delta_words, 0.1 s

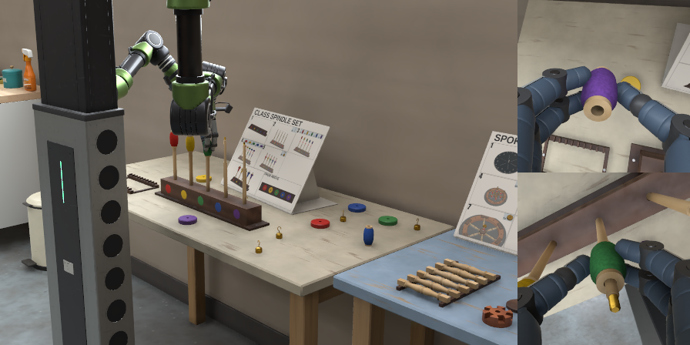R -163 532 2270, 2 100 -7, 37 -7 -93, 18, tips 0 -17 144, 12 18 146, -12 18 146. L -255 430 2579, 28 79 55, 71 21 -67, 18, tips 0 17 145, 12 -19 146, -12 -17 146. Base. Camera 740, 0 26 96, 100 0 0

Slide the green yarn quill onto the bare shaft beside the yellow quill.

R right 0 tipaway 0 close 15t500508497i500492497m500492497 L right 0 close 15t500487496i500511496m500511496 B500500500
